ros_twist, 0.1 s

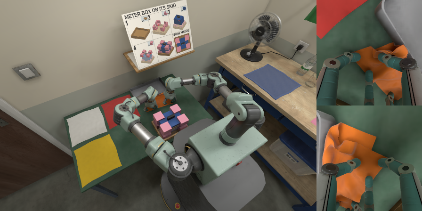R 566 -78 19, 14 -2 -99, -97 17 -14, 42, tips 0 -29 147, 25 15 147, -26 14 146. L 584 84 21, 24 -4 -97, 95 -19 24, 42, tips 0 29 147, 25 -15 147, -25 -15 147. Base. Camera -51 368 993, 51 -29 -81, -50 -87 0

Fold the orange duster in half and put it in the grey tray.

right_twist: {linear: {x: -0.005, y: 0.001, z: -0.007}, angular: {x: 0.00, y: 0.01, z: 0.04}}
right_gripper: {position: 0.042}
right_thumb: {thumb_x: 0.000, thumb_y: 0.000, thumb_z: 0.000}
right_index: {index_x: 0.000, index_y: 0.000, index_z: 0.000}
right_middle: {middle_x: 0.000, middle_y: 0.000, middle_z: 0.000}
left_twist: {linear: {x: -0.009, y: 0.000, z: -0.001}, angular: {x: 0.00, y: 0.00, z: 0.04}}
left_gripper: {position: 0.042}
left_thumb: {thumb_x: 0.000, thumb_y: 0.000, thumb_z: 0.000}
left_index: {index_x: 0.000, index_y: 0.000, index_z: 0.000}
left_middle: {middle_x: 0.000, middle_y: 0.000, middle_z: 0.000}
cmd_vel: {linear: {x: 0.000, y: 0.000}, angular: {z: 0.00}}
